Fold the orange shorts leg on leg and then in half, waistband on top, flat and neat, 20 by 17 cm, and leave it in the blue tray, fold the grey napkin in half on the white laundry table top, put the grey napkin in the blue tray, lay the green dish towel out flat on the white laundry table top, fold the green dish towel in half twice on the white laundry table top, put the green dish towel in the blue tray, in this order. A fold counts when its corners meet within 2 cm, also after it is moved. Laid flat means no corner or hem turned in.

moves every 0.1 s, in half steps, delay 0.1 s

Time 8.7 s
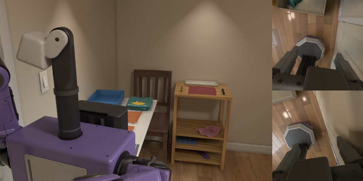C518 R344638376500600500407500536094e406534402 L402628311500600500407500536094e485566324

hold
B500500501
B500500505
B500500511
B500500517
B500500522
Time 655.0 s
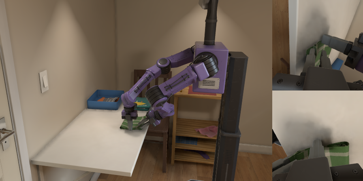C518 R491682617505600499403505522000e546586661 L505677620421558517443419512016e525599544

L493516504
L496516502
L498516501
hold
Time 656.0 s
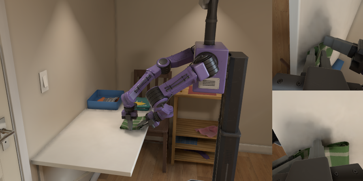C518 R491682617505600499403505522000e546586661 L504680620420558518443419512015e525601545

L509506495
L508506494
L508506494
L508506494
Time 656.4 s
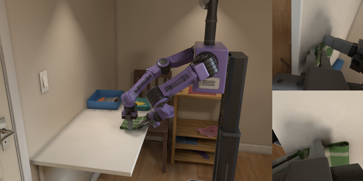C518 R491682617505600499403505522000e546586661 L505680620420558518443418512015e525601545

hold
hold
hold
L503500496499500498503
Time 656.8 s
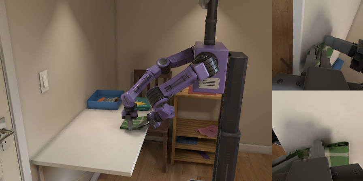C518 R491682617505600499403505522000e546586661 L506680619420558518444418512015e525601544

L501494497
L497494499
L489496501
L486498503499500498500
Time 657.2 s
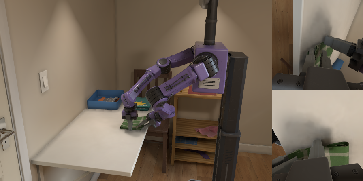C518 R491682617505600499403505522000e546586661 L506679619421558518443419512018e525600544

L484500504
L486498503500500500503
L486500503
hold
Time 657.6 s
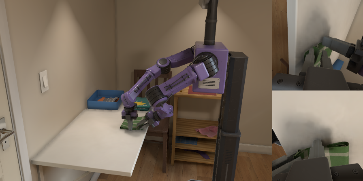C518 R491682617505600499403505522000e546586661 L504678619421558518443419512021e525600544

hold
L498500501
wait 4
L497502499497500486497e501496486
L497502499492500472500
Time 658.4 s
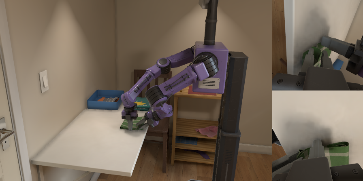C518 R491682617505600499403505522000e546586661 L503678620421558518443419512021e525599544

L497502499491500462496
L501502502491500462491
L503504501495500473500
L504504500497500486495
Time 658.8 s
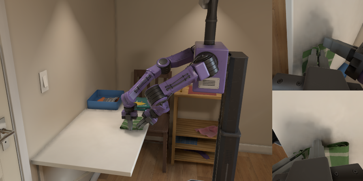C518 R491682617505600499403505522000e546586661 L503679620432572515430431516008e524597541

L504504500
L504504498
hold
hold
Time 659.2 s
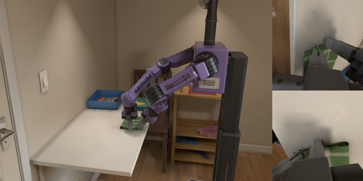C518 R491682617505600499403505522000e546586661 L504679620437576514426435516004e524596540

hold
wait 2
R500490500
R499476503e492482523
R495460507
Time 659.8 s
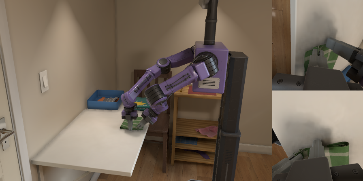C518 R491682616505600499403505522000e546586661 L504679619437576514426435516004e524596540

R494452514 L501498502
R493448517 L501492502501500502500
R493448522500500500510 L501486502502500504500
R494450528500500500507 L500482500
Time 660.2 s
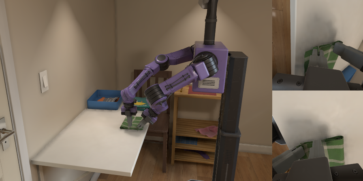C518 R490675618505600499403505522000e543580667 L504679620437576514426435516004e524596540

R499454537500500500510 L500480500501500506500
R502456542 L502480499502500508500
R503458544 L504482500501500511500
R502470530 L504482500501500511500
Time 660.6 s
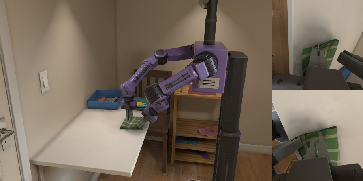C518 R489667624504600499403504522010e542572674 L504676620434574515428433516004e523595540

L504484498502500512500
L504494498504500512500
L505506497503500514500
L506514499503500514500
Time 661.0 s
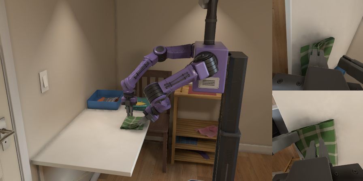C518 R490663628505600499403505522010e541568679 L504673619429569516432428515004e523594540

L509516500503500514500e507522510
L509516500502500512500
L508516498502500512500
L506516499503500510500
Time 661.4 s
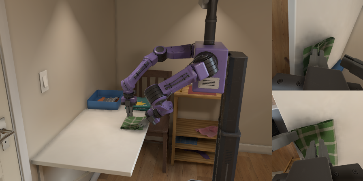C518 R490663628505600499403505522010e541569679 L506676619424563517438422514004e524597542

L506516499502500508500
L504512498
hold
hold
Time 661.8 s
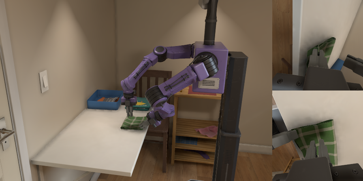C518 R490663628505600499403505522010e541569679 L507678619421559517442419513004e525600544

hold
L503500501
hold
L505500502
L505500502500500500510
L504498503500500500506
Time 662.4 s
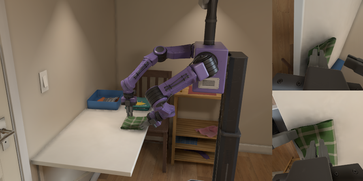C518 R490663628505600499403505522010e541569679 L507679619421559517442419513004e525600544

R500500504500500500507 L499496503
R507498521 L496494502501500502504
R513498543500500500508e503488544 L496494502500500500508
R519498558e506482558 L504496500
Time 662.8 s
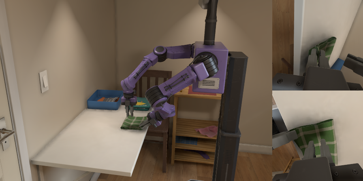C518 R490663628505600499403505522017e541568679 L507678619421559517443419513015e525600545

R522500563500500500508e507486560 L512498498498500496500
R522498563 L520498496500500496500
R524498562500500500507 L521498493499500494504
R524498562 L520496494498500488500
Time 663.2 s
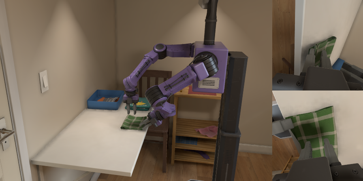C518 R493663638504600499403504522033e542565689 L509678619422560517442420513017e525599544

R523498560499500498508 L520494494495500482503
R524500555500500500500 L519492497495500478500
R530502548502500504507e518482547 L519490497494500476506
R533502541503500505500e519480544 L512482498493500470500
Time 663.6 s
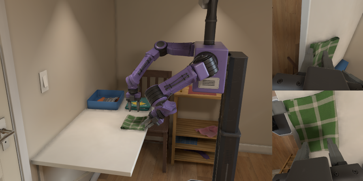C518 R497663649504600499403505522048e545562699 L512677618427567516435426514024e524598542

R534504539504500507508e518482543 L505472497491500462506
R534502539501500506500 L499462498491500457500e492466468
R534502539501500506507 L496460500490500455512e491466471
R535504540501500506500 L483462507489500454500e492472480
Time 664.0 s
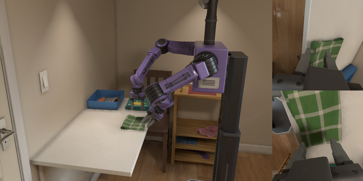C518 R503663656500600500402500522063e548559706 L513673618442581512421441517036e523593538

R531502538501500506500 L465464511489500454512e489470492
R522502525 L453466514491500453500
R511502512501500502500 L451468514492500455505
L460478510493500461500
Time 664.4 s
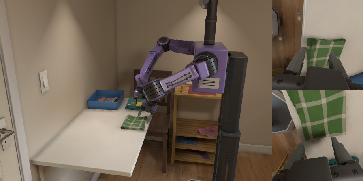C518 R508664662497600500402497522070e552556712 L509667619466594507409465520060e521588536

R500500500 L472490508494500467505
L480500504495500473500
L485502506495500478500
L490500503497500486500
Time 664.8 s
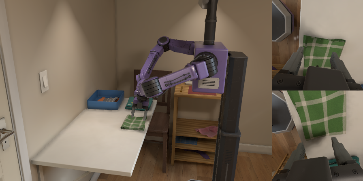C518 R508664662496600501402496522070e552556712 L503664621486599503403486521070e520586539

hold
hold
hold
hold
L500500500
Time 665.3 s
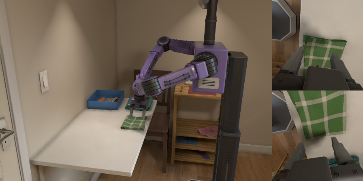C518 R508664662496600501402496522070e552556712 L502664621493600502403493522070e519585541

L489504501499500498487
L469510505499500494500
L452516507498500492479
L441520508498500492500
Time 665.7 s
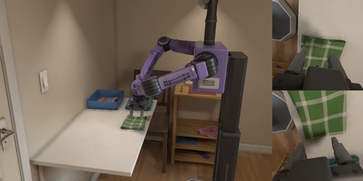C518 R508664662496600501402496522070e552556712 L499665621495600501403494522045e519586542

L439520509498500492486
L439520509498500492500
L442522510499500494492
L447526510
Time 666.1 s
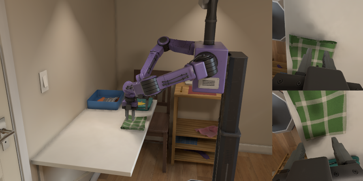C518 R508664662496600501402496522070e552556712 L489669623500600500402500522022e519587548

L450530508500500500492
L454532506
L464534505
L479534502
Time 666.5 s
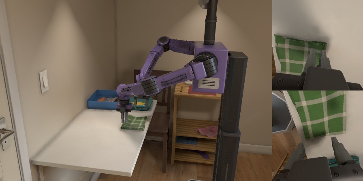C518 R508664662496600501402496522070e552556712 L480674624501600499402501522014e519589556

L494532501
L506528499
L512526496
L514522497
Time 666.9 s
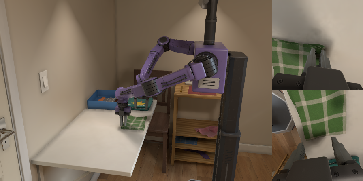C518 R508664662496600501402496522070e552556712 L479679625501600500402501522014e520592560

L512520496
L508516498
L506512499500500500510
L508506498
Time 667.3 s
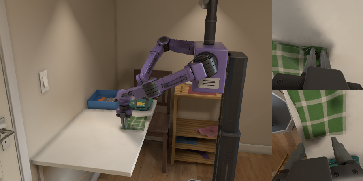C518 R508664662496600501402496522070e552556712 L481682624500600500402500522014e521593559

L514504497500500500521
L516504496
L518504495500500500512
L518504495
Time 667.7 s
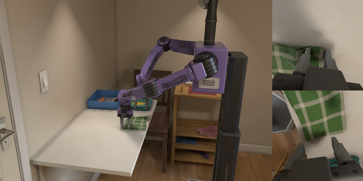C518 R508664662496600501402496522070e552556712 L483682624500600500402500522048e521593558

L520504496502500499512
L520504494e503508485
L520504496500500500512e504508486
L518504495e503508489
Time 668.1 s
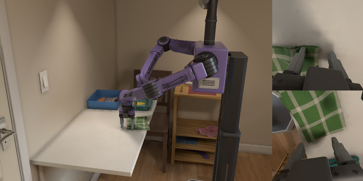C518 R508664662496600501402496522070e552556712 L486682623500600500402500522071e521594555

L519504497500500500513
L520504494
L520504494500500500508
L518504495
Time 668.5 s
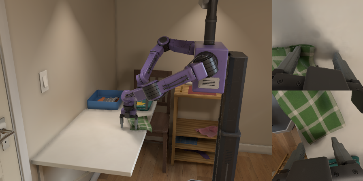C518 R508664662496600501402496522070e552556712 L488682623500600500402500522092e521594553

hold
L508504498
hold
hold
